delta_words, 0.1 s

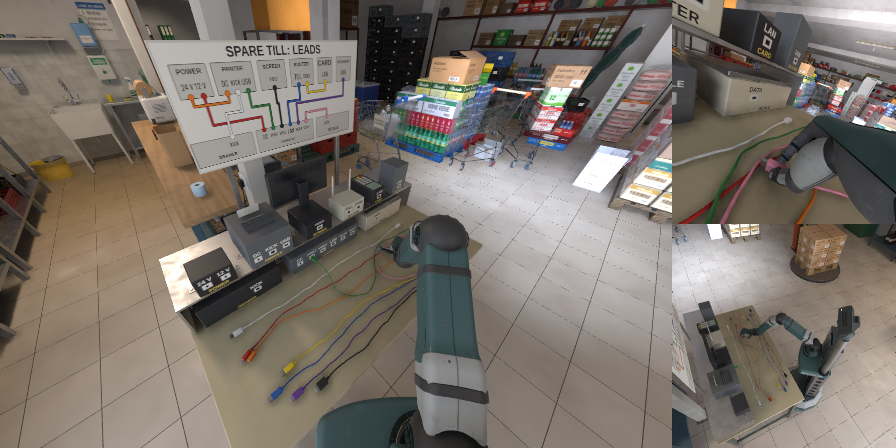R 248 752 729, -23 88 41, 52 -25 82, 0, tips 16 37 124, 16 57 126, 6 44 64. Base. Head -3 39. Camera 770, 0 63 77, 100 0 0

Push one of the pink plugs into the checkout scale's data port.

R right 3 down 3 near 2 tipnear 1 cw 5 tipleft 7t500510497i502487496m500501499 B500500500
